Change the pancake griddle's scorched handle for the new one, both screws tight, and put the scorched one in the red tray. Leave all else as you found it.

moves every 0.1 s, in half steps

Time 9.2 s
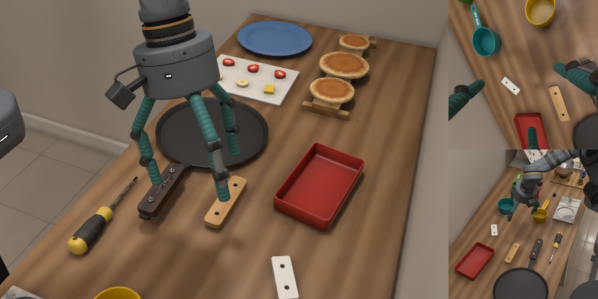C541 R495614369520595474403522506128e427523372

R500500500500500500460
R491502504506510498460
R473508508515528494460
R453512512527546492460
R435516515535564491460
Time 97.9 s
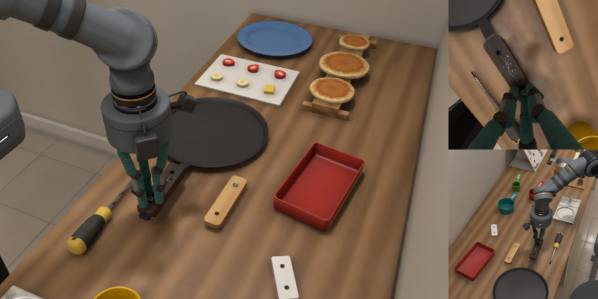C541 R469645391500600500596500473017e419546371

R502502499500608500500
R500500500500608500500
R500500500503608501500e494516500
R500500500502600499500
R500500500500562500500
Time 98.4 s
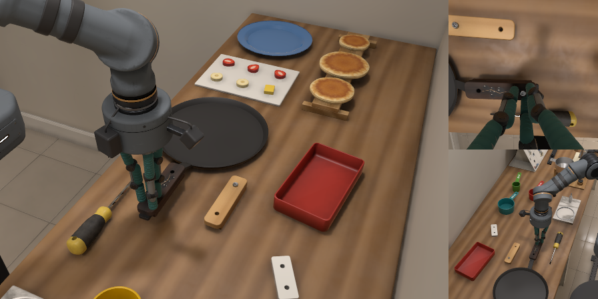C541 R469646390500600500529500404017e417549371

R500500500500522500500
hold
hold
R500500500500498500490
hold
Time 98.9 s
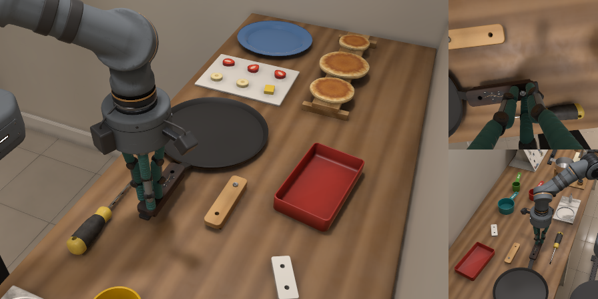C541 R469646390500600500520500402016e417549372

hold
hold
hold
R500500500500500500496
R500500500500494500500
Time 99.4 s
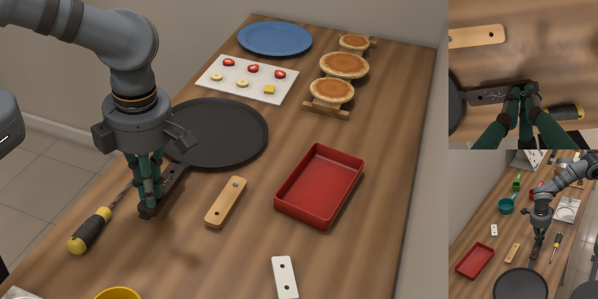C541 R469646391500600500520500402010e417549372

R500500500500456500500
R500500500498414501500
R500500500498396501500
R500500500499394498500
R500500500499394498500e502492499
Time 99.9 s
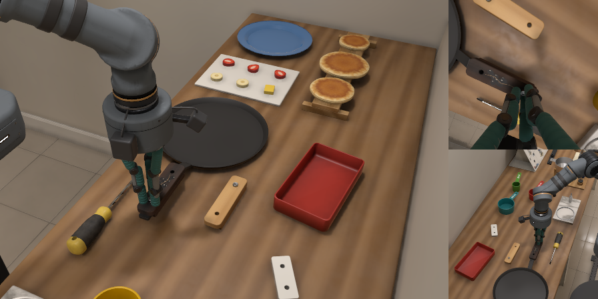C541 R469646391500600500580500441010e419546371

R500500500500394500500
R500500500498392501500
R500500500500392500500
R500500500500392500500
R500500500499394498500e504496500
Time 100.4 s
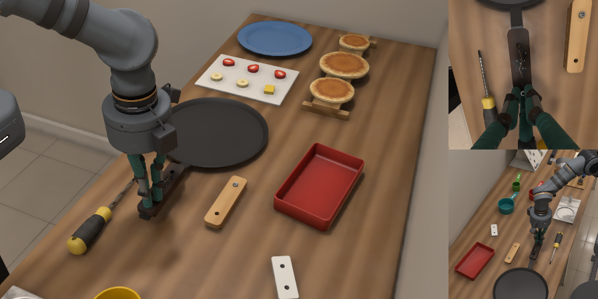C541 R469646390500600500593500537010e421543371

R500500500497394499500
R500500500497392499500
R500500500500392500500
R500500500500394500500
R500500500498394501500
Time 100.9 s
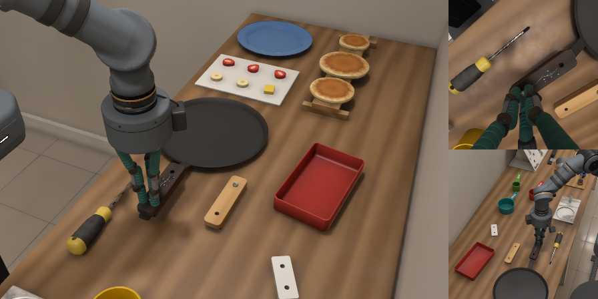C541 R469646390501600500519499598010e422541370

R500500500498392501500e504496500
R500500500498392501500
R500500500497392499500
R500500500498392501500
R500500500498394501500
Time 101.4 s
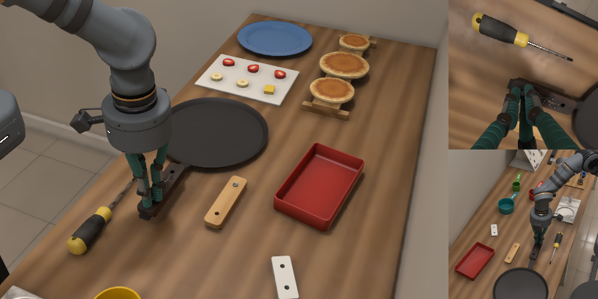C541 R469645390500600500426500568010e423539371

R500500500500394500500
R500500500500392500500e502498499
R500500500497392499500
R500500500497394499500
R500500500498394501500
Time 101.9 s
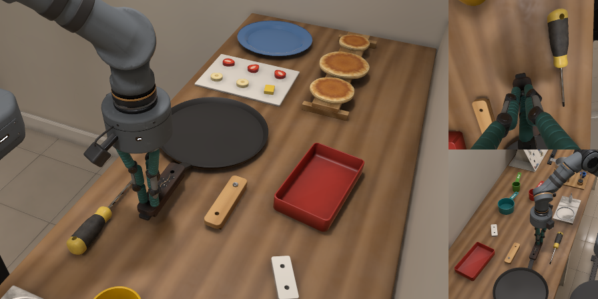C541 R469645390500600500403500474010e424537371

R500500500500392500500
R500500500500392500500
R500500500497392499500e499502503
R500500500497392499500
R500500500499400498500
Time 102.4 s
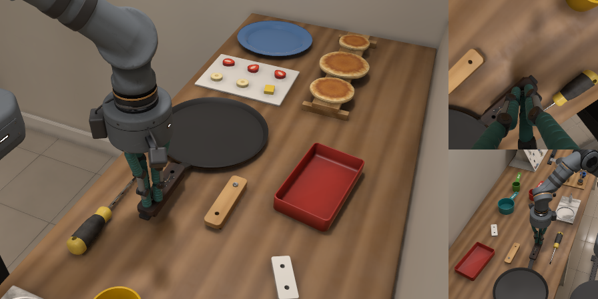C541 R469645390500600500471500404010e425536371

R500500500500438500500
hold
hold
hold
R500500500500500500510
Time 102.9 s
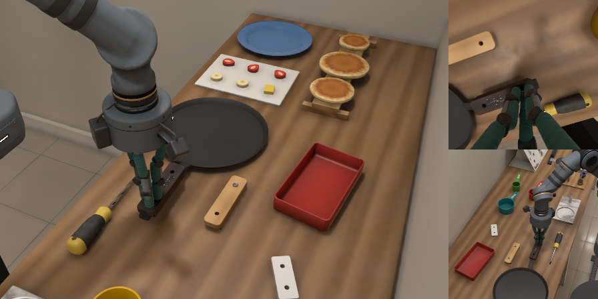C541 R469645390500600500498500400010e426536371

R500500500500500500507
hold
hold
R500500500500524500500
R500500500500566500500
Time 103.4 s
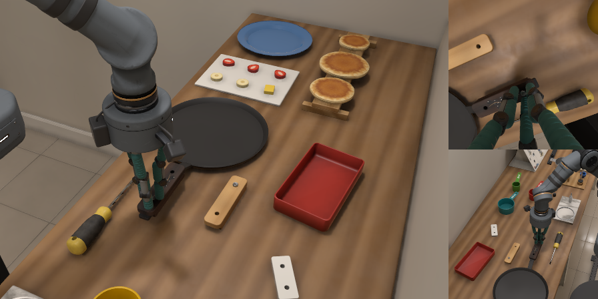C541 R469645390500600500485500401017e426536371

R500500500502596499500
R500500500502606499500
R500500500501608502500
R500500500501608502500e493510498
R500500500500608500500
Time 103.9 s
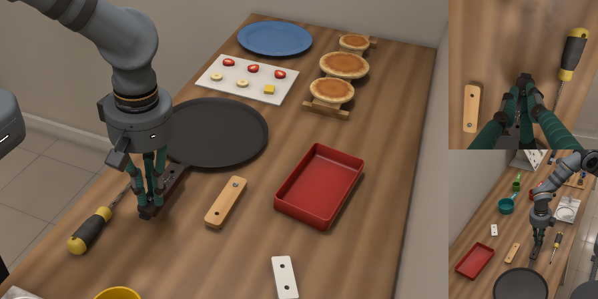C541 R469645390500600500409500459017e425537371

R498500501500608500500
R501500502502606499500
R502500499502606499500
R500500500502608499500
R498500501503608501500e492508497
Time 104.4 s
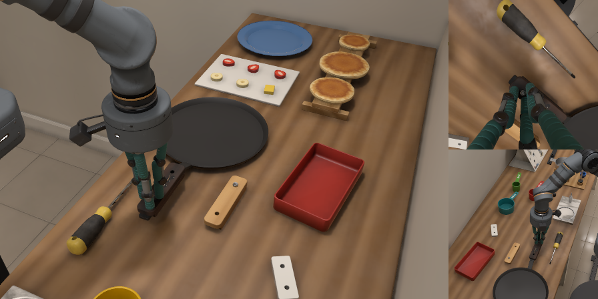C541 R469645391500600500417500556017e424538371

R500500500501606502500
R500500500500606500500
R500500500500608500500
R500500500502608499500e491514499
R500500500502606499500
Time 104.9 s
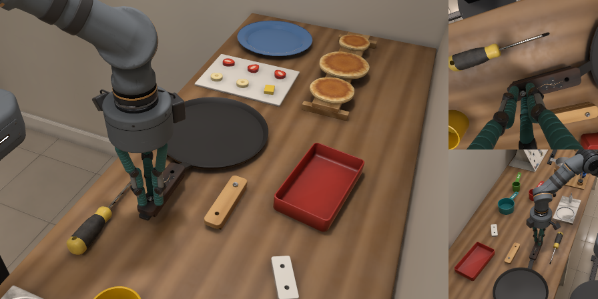C541 R469645391500600500493500600017e422541371

R499500498502606499500
R500500500502606499500
R500500500501608502500
R500500500501608502500
R500500500500606500500
